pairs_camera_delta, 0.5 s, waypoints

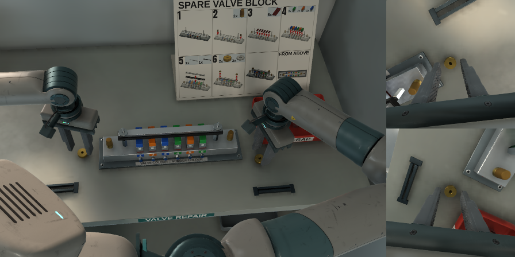R 188 69 1184, -6 55 83, -39 -78 49, 42. L -305 51 1163, -5 56 83, -98 -20 7, 42. Base. Camera 1854, 5 -56 -83

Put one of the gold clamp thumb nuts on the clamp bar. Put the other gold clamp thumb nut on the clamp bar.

R: position x=+0 y=+15 z=+23 | L: position x=+0 y=+15 z=+24 | base forward=+0 left=+0 turn_left=+0.0
